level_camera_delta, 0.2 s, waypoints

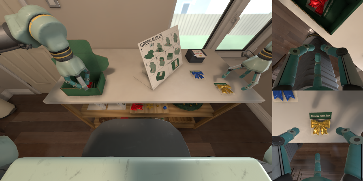R 597 386 382, -1 100 0, 86 1 -51, 110, tips 0 -63 146, 55 31 146, -54 31 147. L -251 327 289, 0 100 0, 34 0 94, 21, tips 0 19 147, 16 -9 146, -16 -9 146. Base. Head 0 52. Camera 488, 0 79 62, 100 0 0

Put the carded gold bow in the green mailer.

R511502503501498499501i500500501m500500500 L500500500500500500499t500500500i500500500m500500500 B500500500 E500500
